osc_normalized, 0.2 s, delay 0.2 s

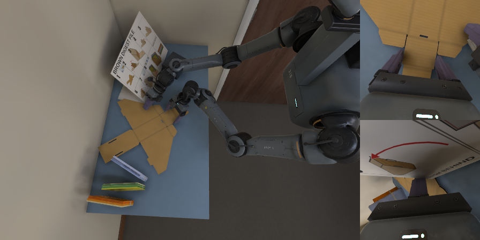R 723 -48 843, 54 51 -66, -46 -48 -75, 0. L 574 -9 838, 44 32 -84, 59 -80 0, 83. Base. Camera 530 421 1828, 0 -38 -93, -100 -5 2

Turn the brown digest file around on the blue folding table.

[0.005, -0.002, 0.000, 0.000, 0.000, 0.000, 1.00, 0.005, 0.000, 0.000, 0.000, 0.000, 0.000, -0.55, 0.000, 0.000, 0.000]
